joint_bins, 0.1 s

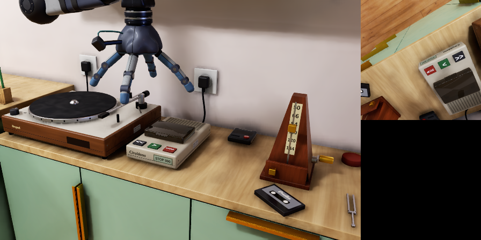R joints -4 -2 114 0 -112 -101, 285 19 236, 0 0 -100, -26 97 0, 150, tips 0 -113 127, 114 0 129, 0 114 129, -114 0 129. Torso joints 611. Base. Camera 686 -624 460, -39 84 -36, 90 43 1

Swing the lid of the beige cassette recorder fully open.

128 128 128 128 128 128 255 128 128 128 128 128 128 128 128 128 128 128 128 128 130 129 128
